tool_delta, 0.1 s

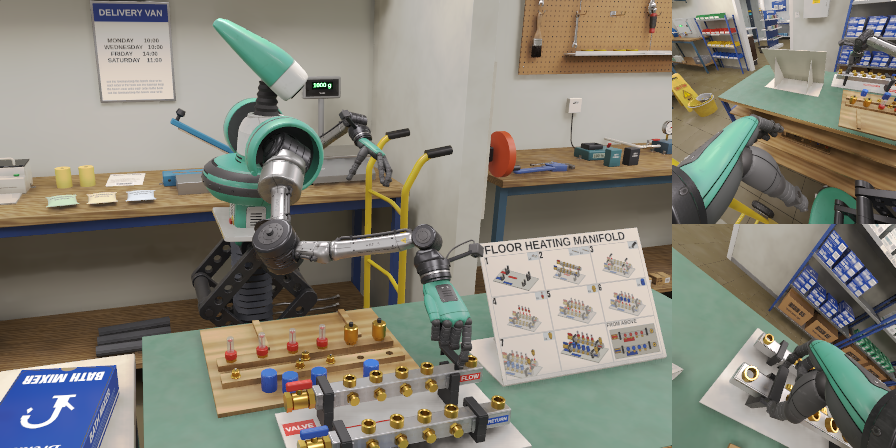R 228 604 1054, 0 100 -1, 30 -1 -95, 37, tips 15 11 125, 15 82 125, 6 45 63, -10 43 56, -22 42 50. L 97 461 1846, -25 84 -47, -86 3 52, 96, tips 15 12 123, 21 -106 124, 4 -106 125, -13 -107 122, -28 -104 102. Base. Camera 724, 0 31 95, 100 -1 0

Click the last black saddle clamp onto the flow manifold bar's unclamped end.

R500499503500500500485t501520497i502481497m500500500r499500500l500500500 L500500500
